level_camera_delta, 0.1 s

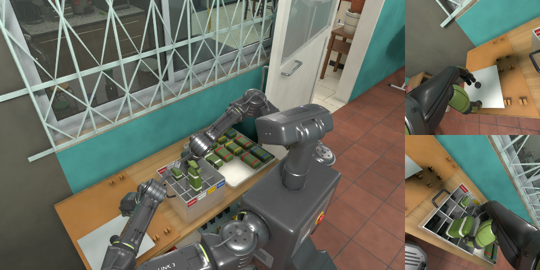R -41 846 832, 23 97 5, -63 11 77, 33, tips 15 14 124, 15 79 125, 6 45 62, -10 42 56, -22 41 51. L -240 871 638, -1 100 1, 88 1 -47, 50, tips 15 -14 124, 24 -79 125, 7 -79 125, -10 -40 66, -22 -39 60. Base. Camera 1089, 0 62 78, 100 1 0

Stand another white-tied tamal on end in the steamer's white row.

R500533500500500500485t500508499i501491499m500500500r500500500l500500500 L500500500500500500499t500500500i500500500m500500500r500500500l501500499 B500500500
